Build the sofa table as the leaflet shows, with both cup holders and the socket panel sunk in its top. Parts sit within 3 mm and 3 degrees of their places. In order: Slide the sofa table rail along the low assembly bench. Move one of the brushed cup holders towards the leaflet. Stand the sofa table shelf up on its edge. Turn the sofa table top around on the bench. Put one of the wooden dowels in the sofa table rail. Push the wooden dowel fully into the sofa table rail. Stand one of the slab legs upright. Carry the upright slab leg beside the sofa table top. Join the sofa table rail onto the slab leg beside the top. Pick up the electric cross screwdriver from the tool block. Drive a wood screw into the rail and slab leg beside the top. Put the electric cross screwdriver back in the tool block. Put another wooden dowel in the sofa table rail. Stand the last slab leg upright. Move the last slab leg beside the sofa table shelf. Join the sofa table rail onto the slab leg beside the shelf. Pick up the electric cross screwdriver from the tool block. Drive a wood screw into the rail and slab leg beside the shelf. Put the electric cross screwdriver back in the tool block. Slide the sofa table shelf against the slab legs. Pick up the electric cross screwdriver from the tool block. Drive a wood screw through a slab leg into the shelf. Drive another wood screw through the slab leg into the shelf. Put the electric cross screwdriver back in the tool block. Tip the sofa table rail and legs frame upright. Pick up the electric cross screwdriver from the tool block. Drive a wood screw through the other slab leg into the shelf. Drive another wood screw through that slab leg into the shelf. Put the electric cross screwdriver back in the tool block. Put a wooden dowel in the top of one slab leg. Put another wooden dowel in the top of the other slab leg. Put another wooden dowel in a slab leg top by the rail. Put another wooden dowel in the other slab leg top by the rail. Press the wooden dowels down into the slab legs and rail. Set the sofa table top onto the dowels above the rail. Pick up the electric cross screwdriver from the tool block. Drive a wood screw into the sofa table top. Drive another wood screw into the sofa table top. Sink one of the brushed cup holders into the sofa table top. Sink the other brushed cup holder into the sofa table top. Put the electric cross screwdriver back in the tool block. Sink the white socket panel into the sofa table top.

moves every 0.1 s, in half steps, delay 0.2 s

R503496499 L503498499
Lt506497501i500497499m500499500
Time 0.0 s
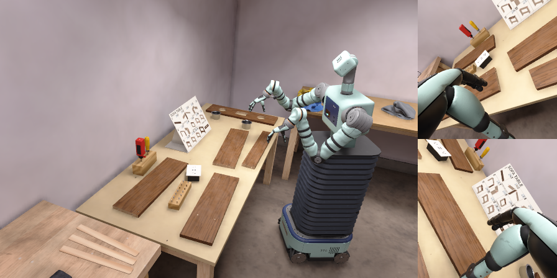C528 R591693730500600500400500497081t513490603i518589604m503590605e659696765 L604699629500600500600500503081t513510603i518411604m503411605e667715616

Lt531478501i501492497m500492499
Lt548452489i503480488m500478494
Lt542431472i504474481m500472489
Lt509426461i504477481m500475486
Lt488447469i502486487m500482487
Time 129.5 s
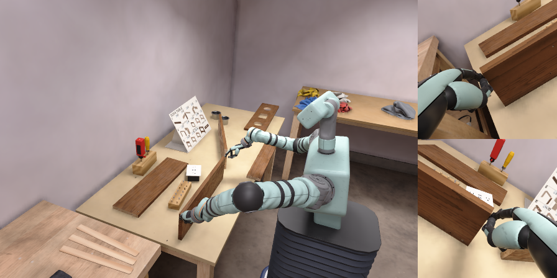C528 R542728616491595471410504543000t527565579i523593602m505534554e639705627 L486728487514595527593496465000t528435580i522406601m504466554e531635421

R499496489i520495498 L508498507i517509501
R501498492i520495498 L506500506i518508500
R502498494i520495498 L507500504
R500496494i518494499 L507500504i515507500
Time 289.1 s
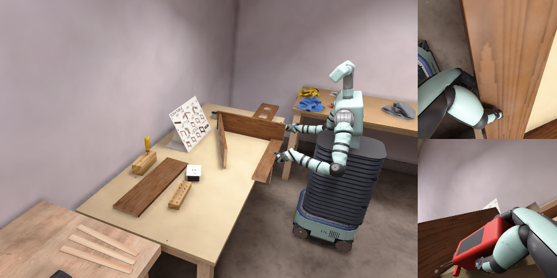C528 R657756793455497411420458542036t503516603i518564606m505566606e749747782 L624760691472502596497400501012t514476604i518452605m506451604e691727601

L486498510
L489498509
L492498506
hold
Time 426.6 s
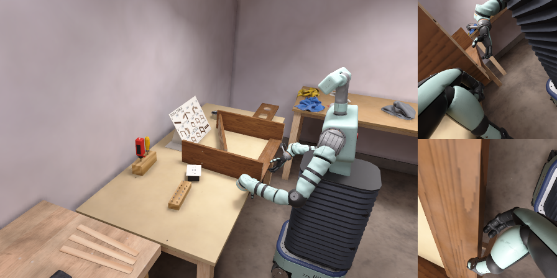C528 R608760655410501457501600500047t513509604i517569605m504570605e721735669 L575766597523595519463527411036t513514602i518465553m505466554e610719525

hold
hold
hold
Rt500506500i500495500m500495500
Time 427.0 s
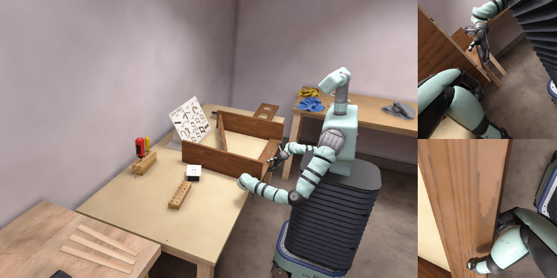C528 R604760657410501457501600500047t513509604i517569605m504570605e717736670 L576766599523595519464527411036t513514602i518465553m505466554e610720526

hold
Rt500506500i500495500m500495500
Rt500504500i500495500m500495500
Rt500504500i500496500m500495500
Ri500496500m500495500
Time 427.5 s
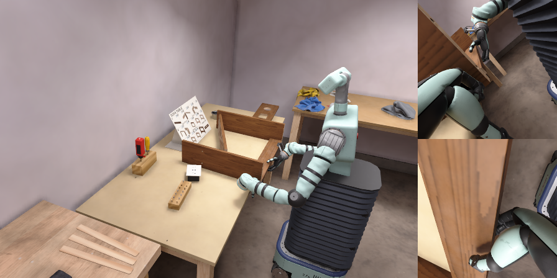C528 R604760657410501457501600501038t513515604i517564605m504565606e717736670 L576766599523595519464527411036t513514602i518465553m505466554e610720526

Rt500504500i500496500m500494500
Rt500504500i500496500m500494500
Rt500504500i500496500m500494500
Rt500504500i500496500m500494500
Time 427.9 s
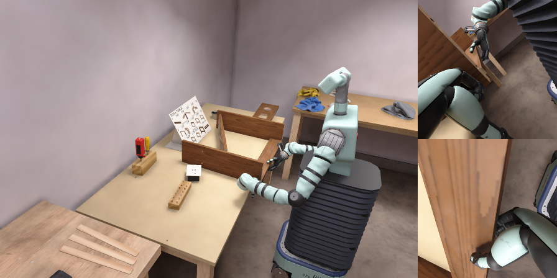C528 R604760657410501457501600501028t513518604i517559605m504559606e717736670 L576766599523595519464527411036t513514602i518465553m505466554e610720526

Rt500504500i500496500m500494500
Rt500504500i500496500m500499499
Rt500502500i500496500
Rt500499500
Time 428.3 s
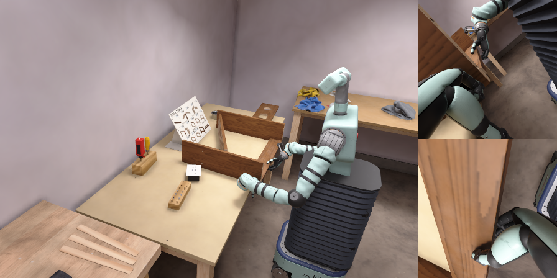C528 R604760657410501457501600501018t513523604i517554605m504553606e717736670 L576766599523595519464527411036t513514602i518465553m505466554e610720526

Rt501514496i500492497m500493498
Rt503528488i499483493m500488496
Rt505537480i499476488m500485493
hold
Rm501485493
hold
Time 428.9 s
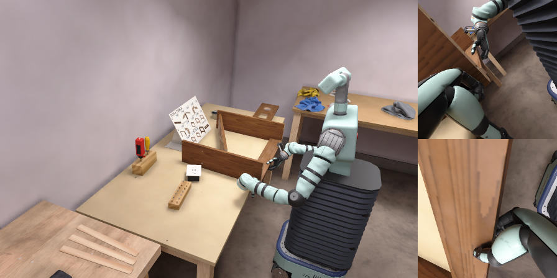C528 R604760657410501457501600501013t513526604i517551605m502552605e717736670 L576766599523595519464527411036t513514602i518465553m505466554e610720525

hold
R501496498 L502496501
R499494496 L503496503
R498494493 L504496506
R496492492 L504498506
R498492493
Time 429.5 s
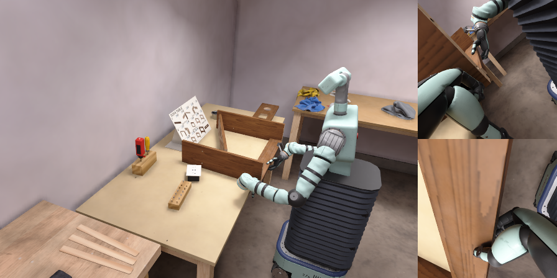C528 R604760656410502457501600501012t513527604i517552605m503552605e717736670 L576766599523595519464527411036t513514602i518465553m505466554e610720526

R498492493 L504496501
R500494494 L504496501
hold
hold
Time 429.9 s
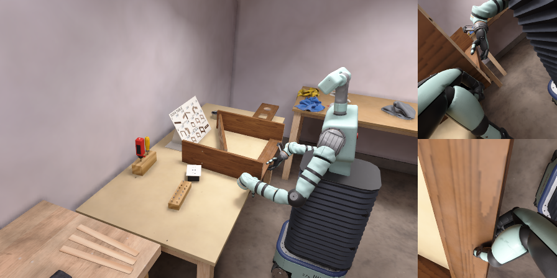C528 R603759655410502457501600501012t513527604i517552605m503552605e716736669 L577766600523595519464527411036t513514602i518465553m505466554e610720526

hold
R501496496 L504496501
Rt504535481i499476488 L503496503
hold
R501496498
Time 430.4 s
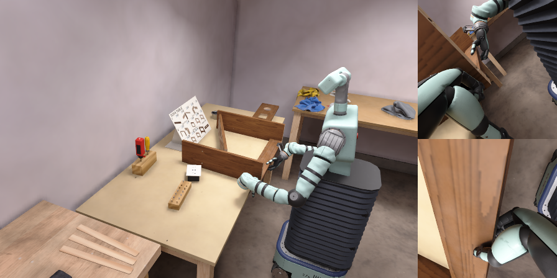C528 R603759655410501457501600501012t513527604i517552605m503552605e716736668 L577766600523595519464527411036t513514602i518465553m505466554e611720526

hold
hold
R501494498
hold
hold
R503496497
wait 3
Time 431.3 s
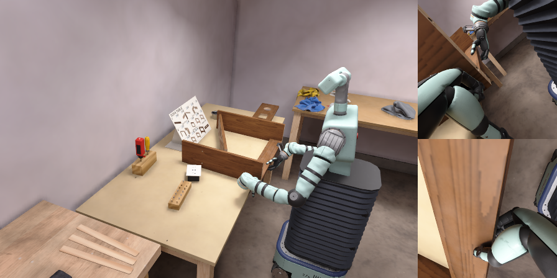C528 R603759655410501457501600501012t513527604i518552605m503552605e716736668 L577766600523595519464527411036t513514602i518465553m505466554e610720526

L504498501
R499494496
R500494494
R500496494
R498496493t503534482 L504496501
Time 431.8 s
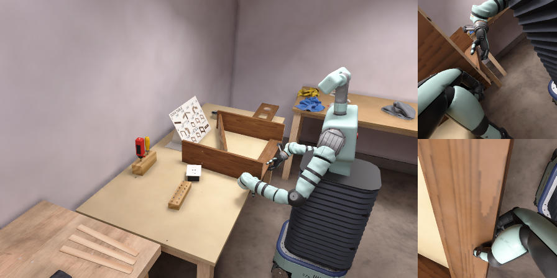C528 R603759654410501457501600501012t513527604i518552605m503552605e716736668 L577766601523595519464527411036t513514602i518465553m505466554e611721526

R498496493
R498494493
hold
hold
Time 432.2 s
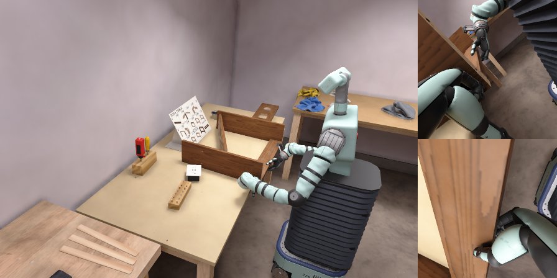C528 R603759653410502457501600501012t513527604i518552605m503552605e716737667 L578766601523595519464527411036t513514602i518465553m505466554e611721526

R499494496
Lm500500499
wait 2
R499494496 L502498501
L503498503m500500501
R498494493 L504496506
R497496491 L504496506i500500501m500499502
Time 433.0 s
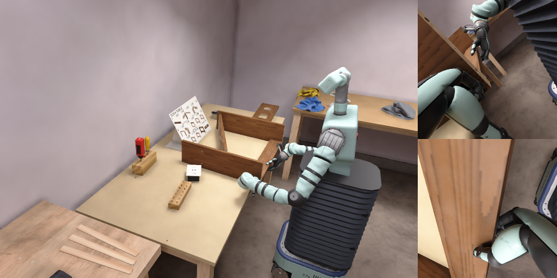C528 R603759653410502457501600501012t513527604i518552605m503552605e716737667 L578766601523595519464527411036t513514602i518465553m505466553e611721526

R497494491 L504496508m500499503
R497494491 L505496510i499500502m499498504
R495494488 L505496510i499500502m499497505
R496494486 L507496511m500496506
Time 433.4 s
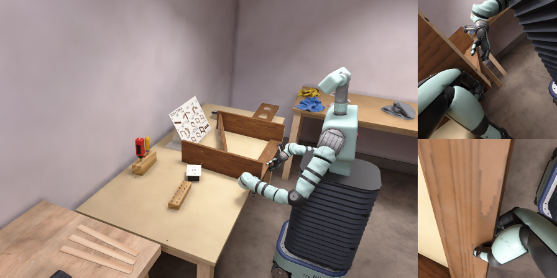C528 R603759652409502458501600501012t513527604i518552605m503552605e716737666 L578766602523595520464527411036t513514602i517465553m505467553e611721527

R494494486 L509496511
R493494483t504535480 L508496513i501499500m501495506
R491494482 L508496513i502498499m501495507
R491496482 L508496515i502498499m501494507
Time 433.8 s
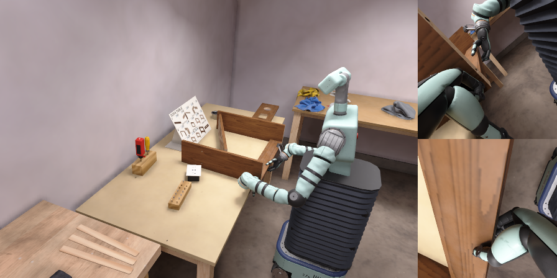C528 R602759652409502458501600501012t514527604i518552605m503552605e716737665 L578766602524595520464528411036t513514602i517465554m504467553e611721527

R492496480 L510496516i501499499
Lm499494508
Li499501500m498495509
R492494485 Li498502501m497495509
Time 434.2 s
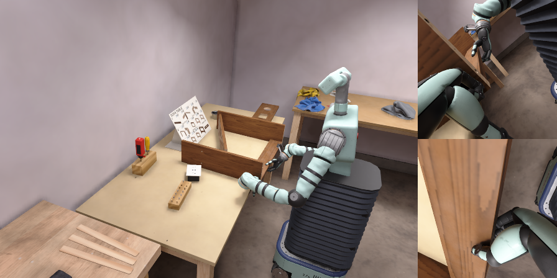C528 R602759651409502458501600501012t517527604i518552605m503552605e715737665 L578766602524595521465528411037t513514602i518464553m506466553e611721527

L510496516497504501500m497495509
hold
hold
R493494489 L510496509i501499500m502494508
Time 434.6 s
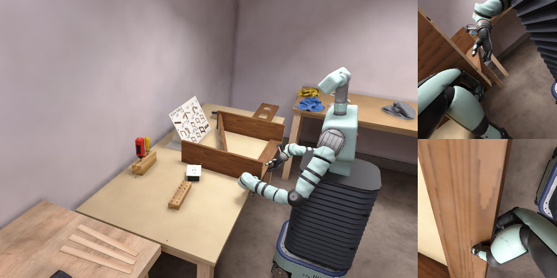C528 R602759651409502458501600502012t517527604i518551605m503552605e715737664 L578766603524595521465529411035t513514602i517465553m502467554e611721527

R496494494 L508496507m504493507
R496494499 L505496504m504493506
R497496501 L503494503m503493505
R500496500 L503494505m502496503
Lm501500501
